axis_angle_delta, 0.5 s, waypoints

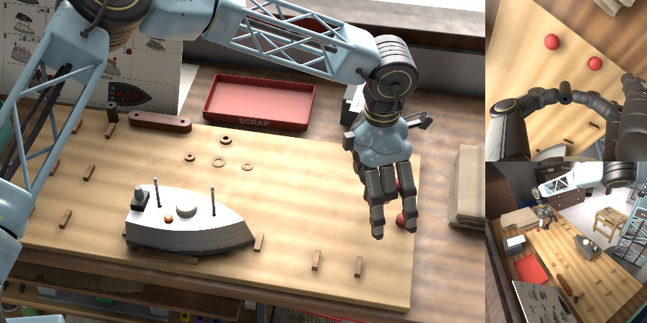R 526 -622 67, -2 0 -100, -97 -23 2, 16, tips 0 -22 157, 30 103 173, 0 17 160, -30 95 176. Base. Camera -401 -324 1088, 71 -5 -71, -8 -100 -2

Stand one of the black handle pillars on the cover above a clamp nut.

position: -1.1 6.9 8.1; rotation: 0.93 0.20 0.32 0.1; gripper: 0.1; thumb: 0.0 0.8 -0.3; index: 0.0 -0.8 0.3; middle: 0.0 -1.3 -0.6; ring: 0.0 0.0 0.0
base: 0.0 0.0 0.0
